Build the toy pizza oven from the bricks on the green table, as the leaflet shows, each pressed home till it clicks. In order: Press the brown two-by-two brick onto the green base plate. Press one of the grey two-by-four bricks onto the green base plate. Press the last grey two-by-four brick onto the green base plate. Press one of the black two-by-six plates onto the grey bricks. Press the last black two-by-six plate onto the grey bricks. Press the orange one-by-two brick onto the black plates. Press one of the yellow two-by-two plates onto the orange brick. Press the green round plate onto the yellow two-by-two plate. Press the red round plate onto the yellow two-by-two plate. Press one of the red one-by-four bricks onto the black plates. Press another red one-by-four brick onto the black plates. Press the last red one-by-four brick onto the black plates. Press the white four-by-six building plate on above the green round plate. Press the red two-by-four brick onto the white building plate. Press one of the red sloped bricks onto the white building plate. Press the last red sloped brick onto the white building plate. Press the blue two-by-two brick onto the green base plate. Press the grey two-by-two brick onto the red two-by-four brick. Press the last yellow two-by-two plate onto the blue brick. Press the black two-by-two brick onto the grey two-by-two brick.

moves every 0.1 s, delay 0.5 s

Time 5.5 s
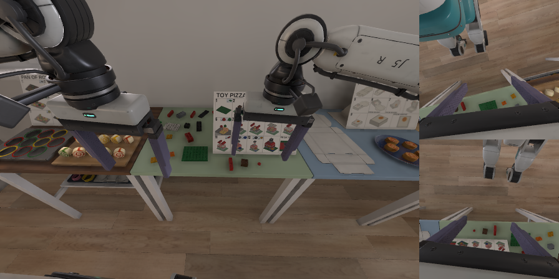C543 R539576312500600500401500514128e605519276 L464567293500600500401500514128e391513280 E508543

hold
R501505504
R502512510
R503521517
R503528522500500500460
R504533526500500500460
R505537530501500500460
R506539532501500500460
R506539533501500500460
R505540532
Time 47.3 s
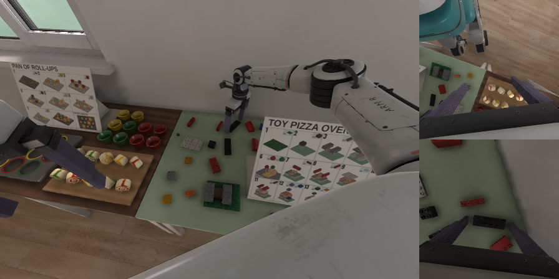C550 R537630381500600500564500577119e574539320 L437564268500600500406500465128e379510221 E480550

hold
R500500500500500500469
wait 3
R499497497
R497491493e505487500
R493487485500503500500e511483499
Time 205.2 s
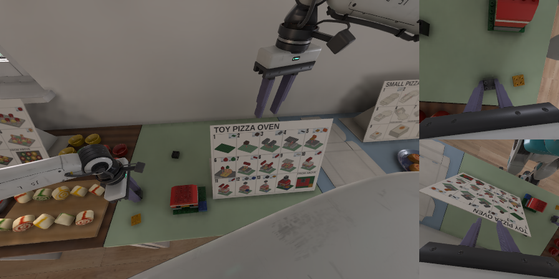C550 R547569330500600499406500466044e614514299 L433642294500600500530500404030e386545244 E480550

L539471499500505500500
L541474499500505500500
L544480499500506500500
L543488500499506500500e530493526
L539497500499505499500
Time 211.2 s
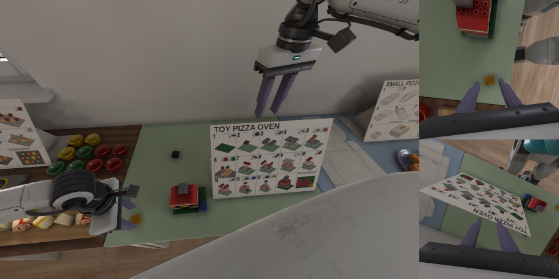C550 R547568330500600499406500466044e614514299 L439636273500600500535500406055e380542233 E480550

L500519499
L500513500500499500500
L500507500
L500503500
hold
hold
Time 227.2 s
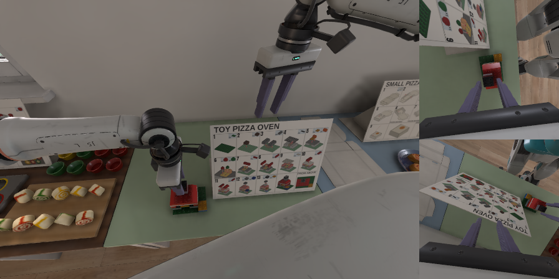C550 R547568330500600499406500466044e614514298 L480613292500600500509500400044e409535268 E480550

L481489477
L485491482
L489494487
L493496492
L496498496
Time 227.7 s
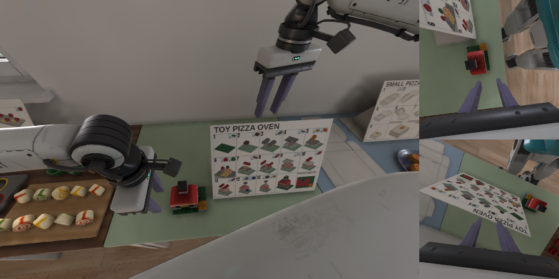C550 R547568330500600499406500466044e614514299 L467604276500600501509501400044e395530256 E480550

L498499498
hold
hold
hold
hold
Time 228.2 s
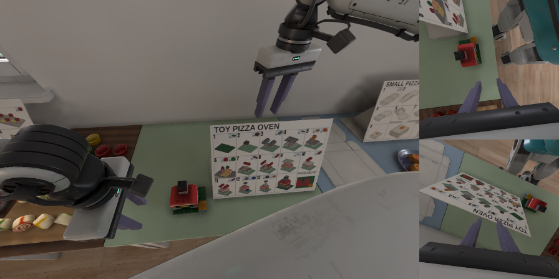C550 R547568330500600499406500466044e614514299 L460600267500600500509500400044e387528247 E480550

hold
hold
hold
hold
hold
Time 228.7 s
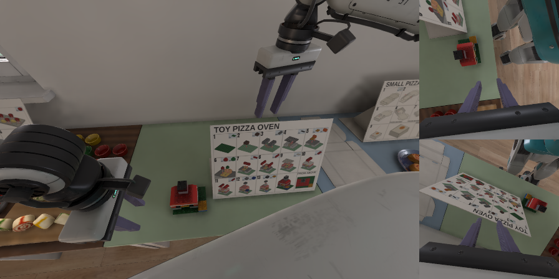C550 R547568330500600499406500466044e614514299 L459600267500600500509500400044e387527246 E480550

hold
hold
hold
hold
hold
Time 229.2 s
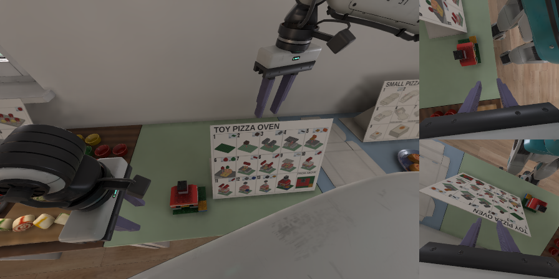C550 R547568330500600499406500466044e614514299 L459600267500600500509500400044e387527246 E480550

done
